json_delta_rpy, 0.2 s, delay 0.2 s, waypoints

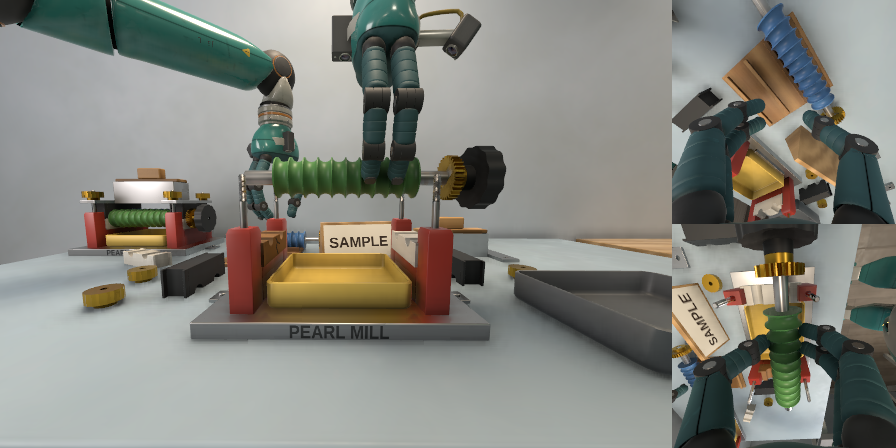R 408 -37 137, -1 1 -100, -100 0 1, 31, tips 0 -24 144, 12 24 146, -12 24 146. L 602 112 90, 0 -1 -100, 77 -63 1, 41, tips 0 30 146, 12 -29 147, -12 -29 147. Base. Head 1 6. Camera 187 1 106, 99 1 -10, 1 -100 0

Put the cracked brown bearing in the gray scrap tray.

{"right": {"position": {"x": 11.2, "y": -22.6, "z": 28.1}, "rotation": {"roll": 0.2, "pitch": -0.1, "yaw": 0.6}, "grip": 0.13, "thumb": {"thumb_x": 0.0, "thumb_y": 39.8, "thumb_z": -22.6}, "index": {"index_x": 0.0, "index_y": -33.3, "index_z": -14.8}, "middle": {"middle_x": 0.0, "middle_y": -32.8, "middle_z": -13.9}}, "left": {"position": {"x": -31.7, "y": -4.5, "z": 8.0}, "rotation": {"roll": 0.2, "pitch": 0.5, "yaw": -18.0}, "grip": 0.32, "thumb": {"thumb_x": 0.0, "thumb_y": -1.0, "thumb_z": 0.0}, "index": {"index_x": 0.0, "index_y": 0.2, "index_z": 0.0}, "middle": {"middle_x": 0.0, "middle_y": 0.2, "middle_z": 0.0}}, "base": {"forward": -0.1, "left": 0.1, "turn_left": 0.0}, "head": {"pan": -0.2, "tilt": 0.0}}
